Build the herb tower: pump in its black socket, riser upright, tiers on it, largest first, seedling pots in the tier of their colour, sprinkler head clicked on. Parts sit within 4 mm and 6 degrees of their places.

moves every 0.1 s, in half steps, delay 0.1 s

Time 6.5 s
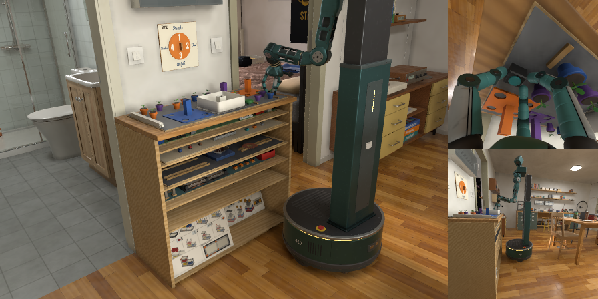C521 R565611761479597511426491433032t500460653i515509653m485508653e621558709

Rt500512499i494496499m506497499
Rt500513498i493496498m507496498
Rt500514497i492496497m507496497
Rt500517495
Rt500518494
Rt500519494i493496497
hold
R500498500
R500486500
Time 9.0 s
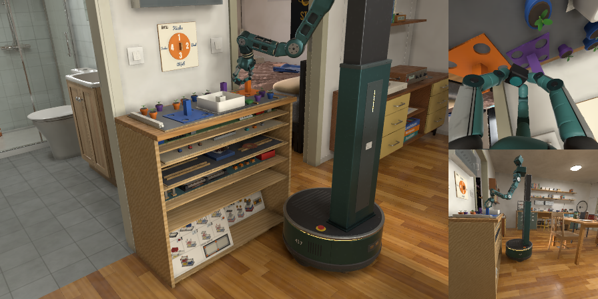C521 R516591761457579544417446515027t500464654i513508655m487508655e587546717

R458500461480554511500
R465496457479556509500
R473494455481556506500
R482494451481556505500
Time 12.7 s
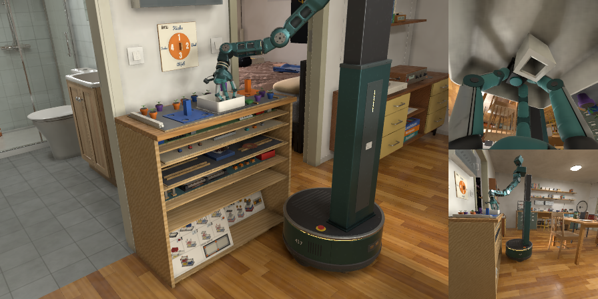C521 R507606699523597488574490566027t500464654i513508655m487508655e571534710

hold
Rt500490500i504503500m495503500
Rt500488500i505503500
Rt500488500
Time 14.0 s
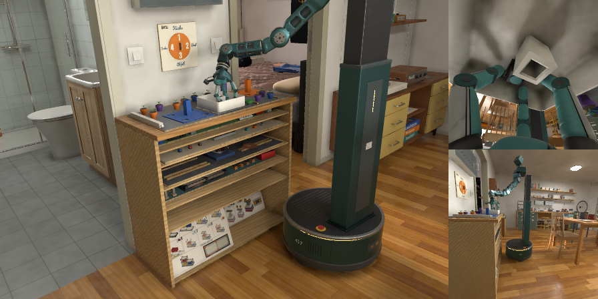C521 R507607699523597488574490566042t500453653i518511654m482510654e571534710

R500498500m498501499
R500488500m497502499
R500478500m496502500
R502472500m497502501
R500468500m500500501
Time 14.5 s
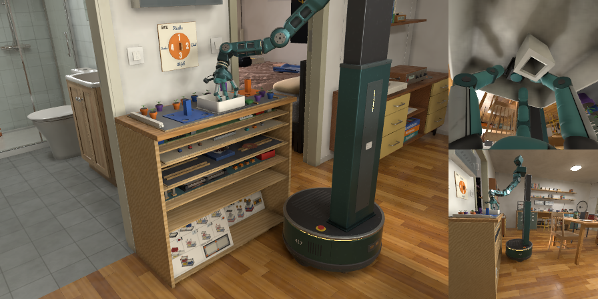C521 R507604699523597489574490566044t500453653i519511652m480512652e572535710

R497464507500498502500
R493460516503496505500m502499500
R487460534509494514500
R479462550514492524500
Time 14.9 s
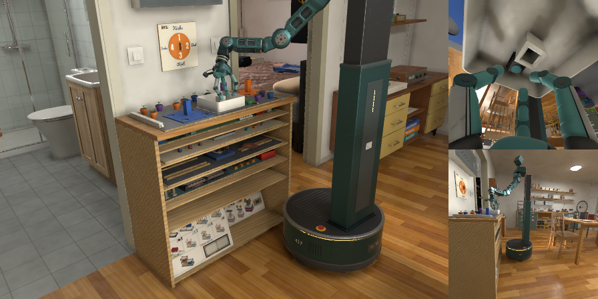C521 R506596701520598490573492567044t500453653i519511652m480511652e573537711

R476466563517490529500
R478472565519492528500
R480478556518494525500
R485486542515496519500
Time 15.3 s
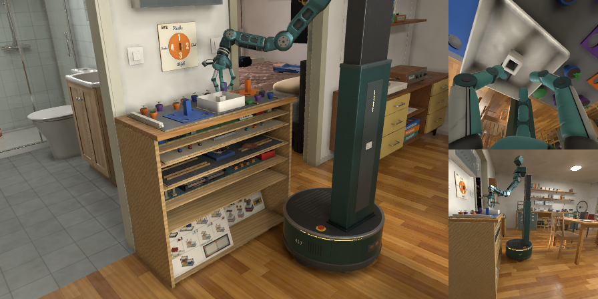C521 R501590714500600503570497571044t500453653i519511652m481511652e578540713

R491492523509498510500
R498498509
hold
R500500500
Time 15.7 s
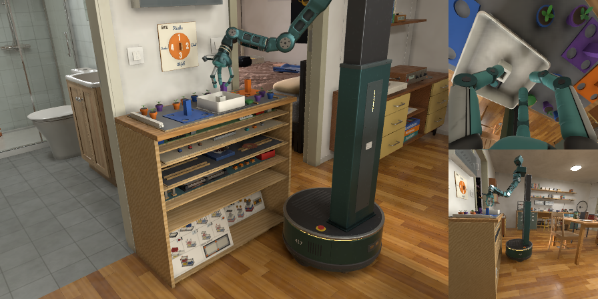C521 R499588718494599508570498572044t500453653i519511652m481511652e579541714

hold
B500500503
B500500509
B500500517
B500500525
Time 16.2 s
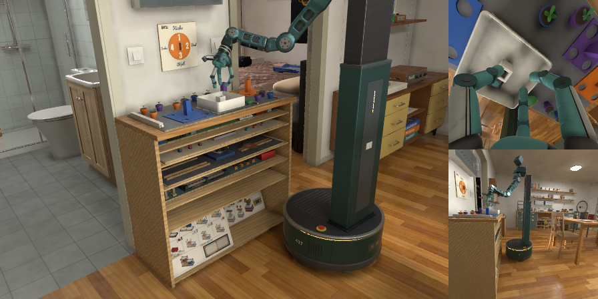C521 R498588716494599508569498573044t500453653i519511652m481511652e578541713

R500500498 B500500531
B500500538
R500500498 B500500544
B500500550
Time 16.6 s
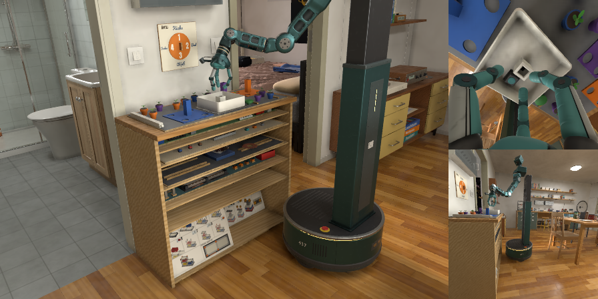C521 R496588700493599507560498580044t500453653i519511652m481511652e576541705

R500500498 B500500555
B500500561
B500500566
B500500571
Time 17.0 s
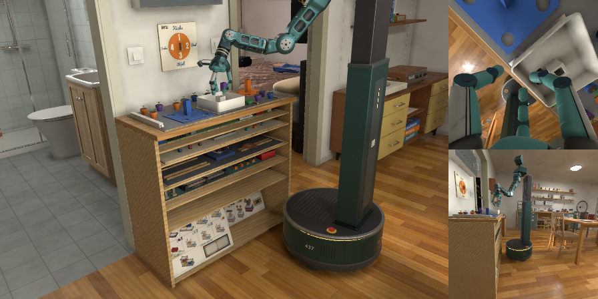C521 R496589674492599506545498589044t500453653i519511652m481511652e574541694

B500500574
B500500578
R500500498 B500500581
B500500584
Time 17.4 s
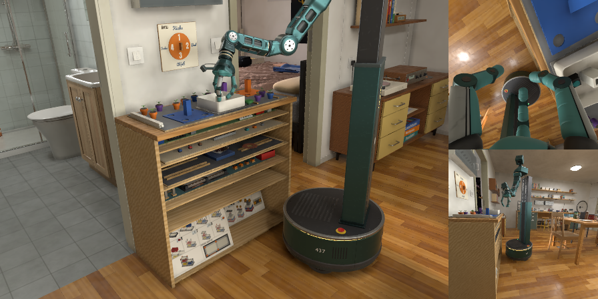C521 R503589642491599504525498597044t500453653i519511652m481511652e574541678

B500500587
R502498501499498502500 B500500589
B500500589
R502500501 B500500589
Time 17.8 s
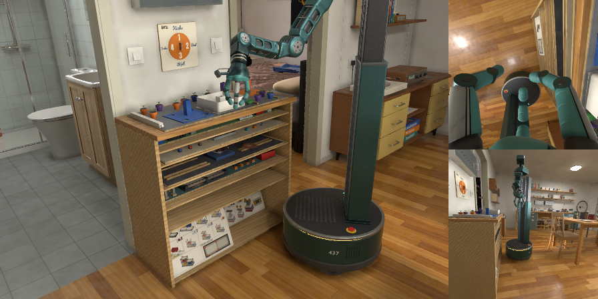C521 R519588608489599501499499600044t500453653i519511652m481511652e579541662

B500500590
B500500589
B500500588
B500500586
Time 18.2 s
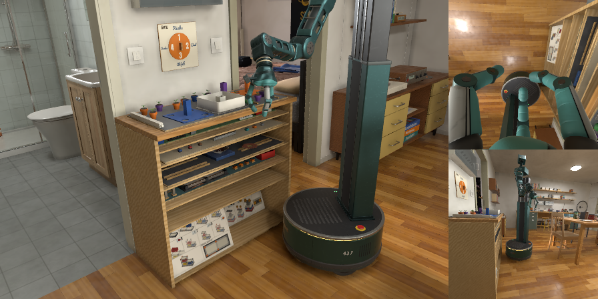C521 R543589580489599499473499596044t500453653i519511652m481511652e588541646

B500500583
B500500580
B500500577
B500500573
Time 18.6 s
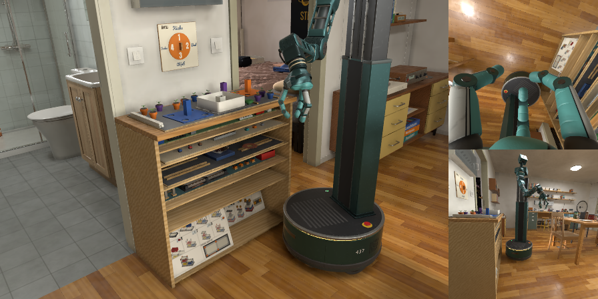C521 R571588559490599496452498588044t500453653i519511652m481511652e599541635

B500500568
R498500501 B500500564
B500500559
B500500553
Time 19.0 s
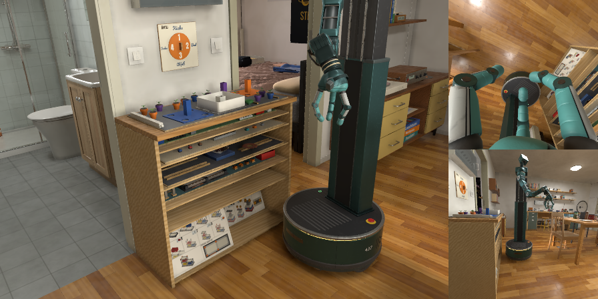C521 R596589548491599494436498577044t500453653i519511652m481511652e609541628

B500500546
B500500540
R498500501 B500500534
B500500527
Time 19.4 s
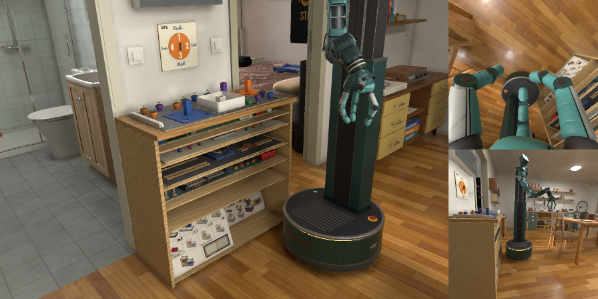C521 R613589544491599493428499569044t500453653i519511652m481511652e617541624

R498500500500502500500 B500500520
B500500513
R498498500 B500500506
B504500502
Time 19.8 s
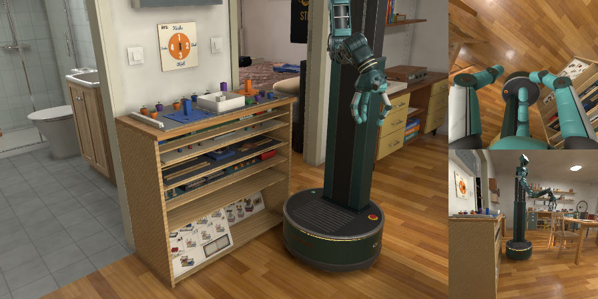C521 R619588543492599493425498566044t500453653i519511652m481511652e620541623

B512500500
B523500500
R495504497 B533500500
R493506495502500498500 B543500500
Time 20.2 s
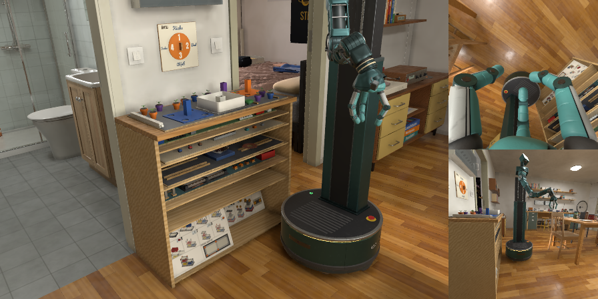C521 R613588538491599492425498566044t500453653i519511652m481511652e613541618

B552500500
B559500500
B564500501
B568500501
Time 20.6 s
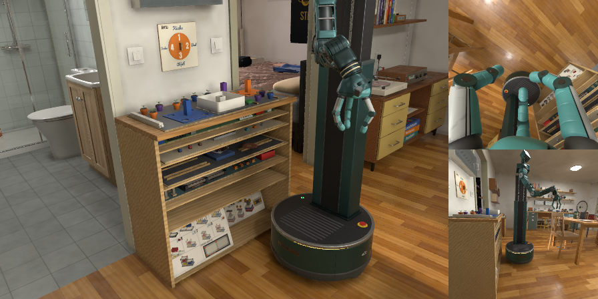C521 R597588525492599493425499566044t500453653i519511652m481511652e600541607

B571500501
B572500501
B571500501
B568500501
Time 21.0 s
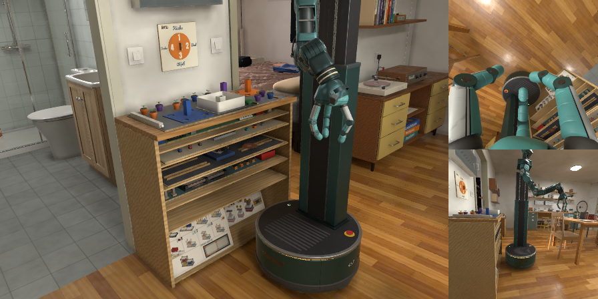C521 R572589504492599493425499566044t500453653i519511652m481511652e572541584

R502498502 B564500501
B559500501
B552500500
B544500500
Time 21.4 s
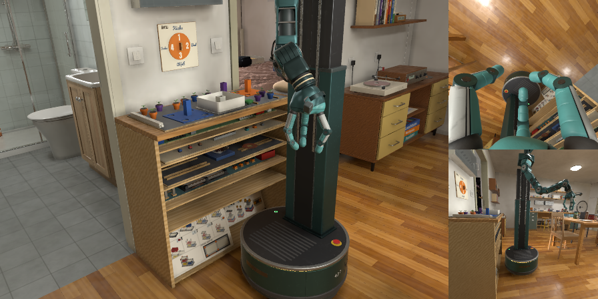C521 R553589488492599493425499566044t500453653i519511652m481511652e553541568

B535500500
B524500501
B514500500
B505500499
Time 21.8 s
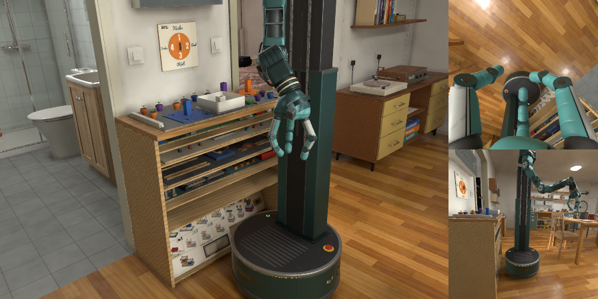C521 R544589480493600493425499566044t500453653i519511652m481511652e545541561

B500500494
B499500487
B499500479
R496500499 B500500472
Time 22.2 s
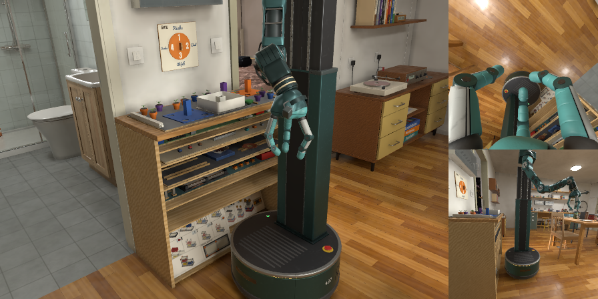C521 R540588482492599493427499568044t500453653i519511652m481511652e543541562

B500500466
R496500501 B501500459
B500500453
B500500447
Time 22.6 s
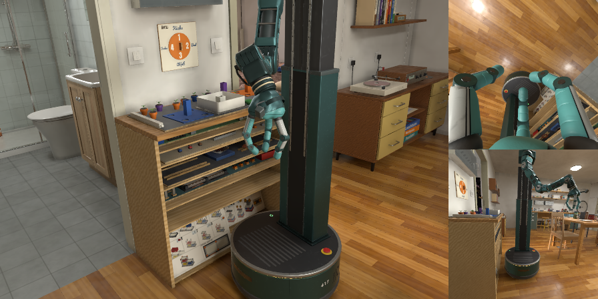C521 R523588486491599494435499576044t500453653i519511652m481511652e535541565

B500500441
R498500501 B500500435
B500500431
B500500427
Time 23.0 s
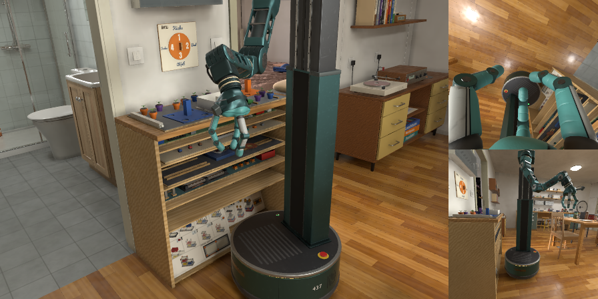C521 R499589496491599496450499586044t500453653i519511652m481511652e525541572

B500500423
B500500419
B500500416
B500500414
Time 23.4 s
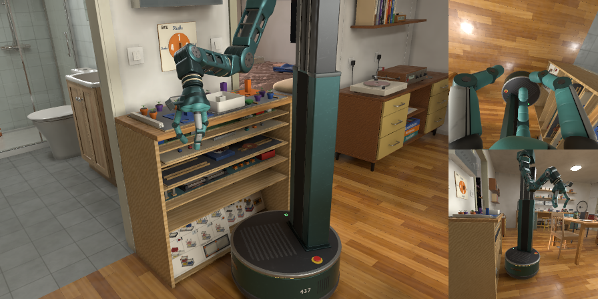C521 R471588515490599498471499596044t500453653i519511652m481511652e514541583

R499500501 B500500413
B500500411
B500500410
B500500410
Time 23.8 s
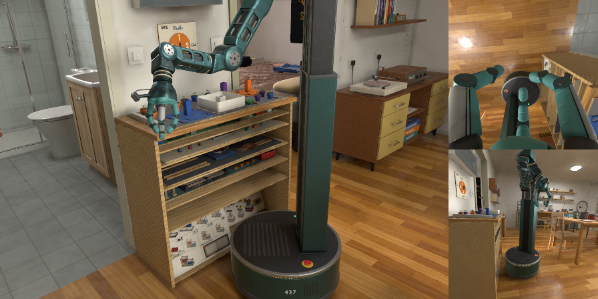C521 R446589543490599501496499600044t500453653i519511652m481511652e504541598

B500500412
B500500413
B500500415
B500500417
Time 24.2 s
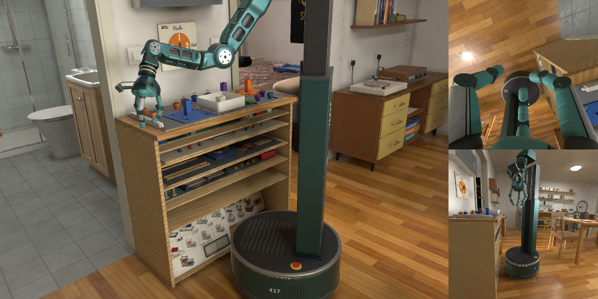C521 R429589576490599503521499598044t500453653i519511652m481511652e499541615

B500500421
B500500424
B500500428
B500500433
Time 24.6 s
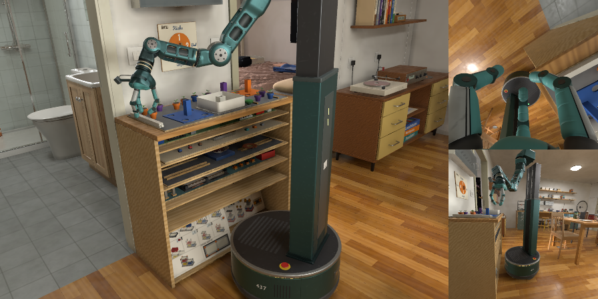C521 R421589608491599505542499591044t500453653i519511652m481511652e499541630

R500500498 B500500439
B500500444
B500500450
B500500456
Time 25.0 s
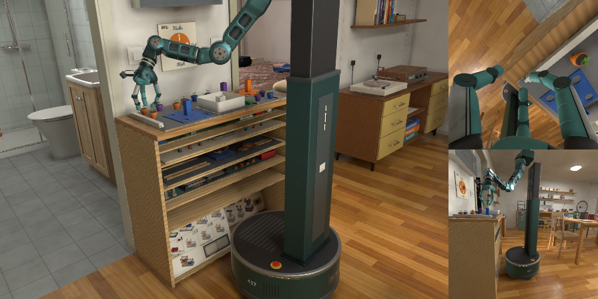C521 R420589629492599507555499584044t500453653i519511652m481511652e500541639

B500500463
R500498498 B500500469
B500500476
R500500498 B500500483
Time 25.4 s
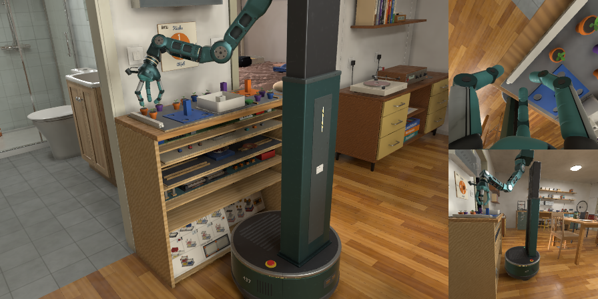C521 R421588644493599507563499578044t500453653i519511652m481511652e501541646

R500500498 B500500491
hold
hold
hold
R496514503500508500500t500512499i512507500m489507500
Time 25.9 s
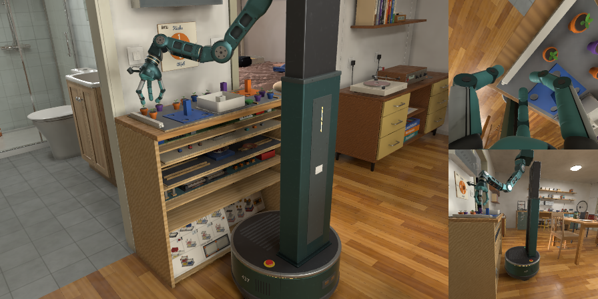C521 R422588648493599508565499576044t500453653i519511652m481511652e502541648

R493528505500516502500
R491540506501522504500
R490544504501522504500t500503500
R492544503500514502500
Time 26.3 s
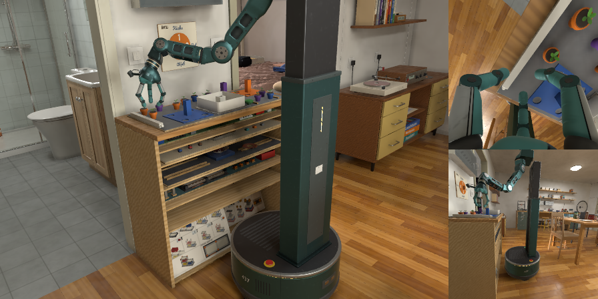C521 R420594649493599509573500568053t500464652i530517652m470517652e503542648

R496536501
R500520500
R500508502
hold
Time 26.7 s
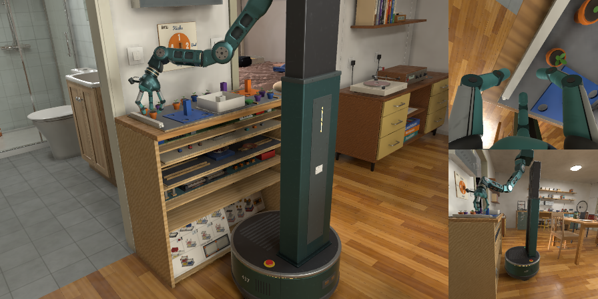C521 R420601649493599509576500565054t500465652i530518652m470518652e503541647

hold
hold
E492500
E468500
E435500
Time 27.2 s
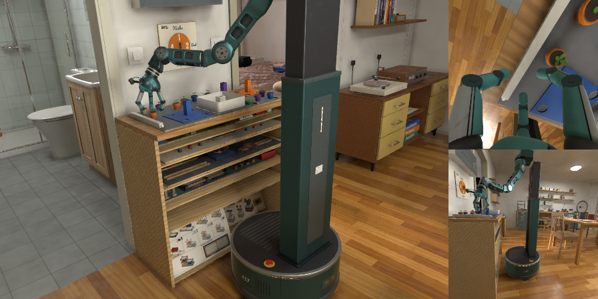C521 R419601649492599509576500565054t500465652i530518652m470518652e503541648

E403499
E384499
E383499
E401500
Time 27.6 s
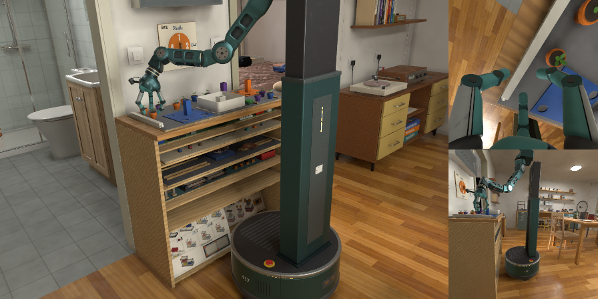C521 R419601649492599509576500565054t500465652i530518652m470518652e503541648

E435500
hold
hold
hold
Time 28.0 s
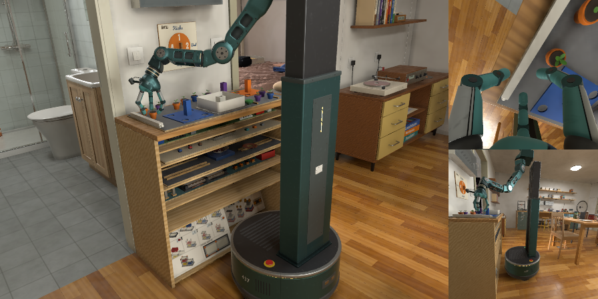C521 R420601649492599509576500565054t500465652i530518652m470518652e503541648

hold
hold
hold
R500514500
R500530503
